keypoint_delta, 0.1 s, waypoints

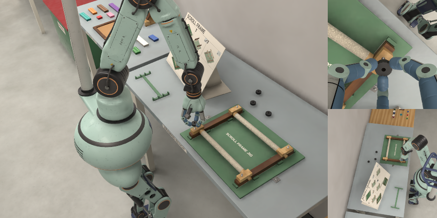R 39 958 982, 0 100 0, -64 0 77, 22, tips 0 -17 147, 17 10 147, -17 11 146. Base. Camera 1047, -6 66 75, 100 10 0

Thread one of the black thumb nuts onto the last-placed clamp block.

R500507501490501511509501488t500504498i495496498m504498499 B500500500
